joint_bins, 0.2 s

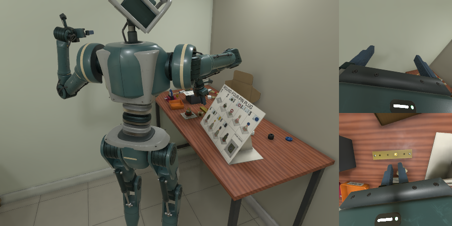R joints 89 36 -120 89 -111 64 108, 527 -247 90, 22 -23 -95, -71 -71 0, 15. L joints 18 49 61 142 -119 97 16, 328 457 560, 98 19 -7, 19 -98 2, 110. Torso joints 481. Base. Camera -773 -374 674, 86 25 -46, 26 -96 -3

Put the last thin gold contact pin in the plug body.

121 124 130 108 130 129 137 34 128 128 128 128 128 128 128 255 128 128 128 128
